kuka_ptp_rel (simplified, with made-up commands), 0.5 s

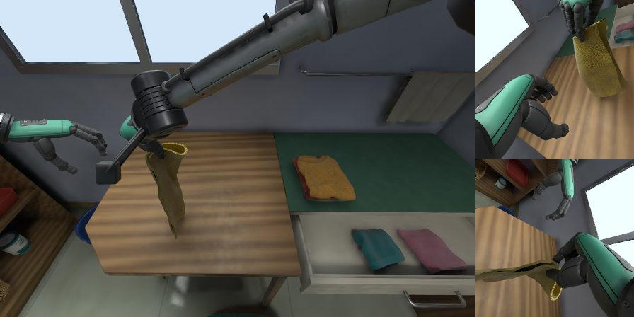R joints 130 0 -118 101 69 -35 55, 431 187 1080, 35 -5 -94, 45 89 12, 0, tips 16 35 125, 17 50 124, 7 45 63, -10 43 56, -22 42 51. L joints 39 89 -40 95 133 -60 -55, 445 375 1042, 1 -26 -97, -65 73 -20, 60, tips 15 -9 125, 21 -84 125, 4 -84 125, -13 -84 121, -28 -87 109. Torso joints 316. Base. Head 0 41. Camera 109 0 1376, 71 0 -70, 0 -100 0

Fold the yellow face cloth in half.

R: PTP_REL {A1 -3.52, A2 -3.52, A3 4.06, A4 -3.08, A5 -0.34, A6 -11.28, A7 4.21}
L: PTP_REL {A1 -0.01, A2 -0.08, A3 -0.01, A4 0.00, A5 -0.10, A6 0.03, A7 0.05}
L: GRIP(60.0)
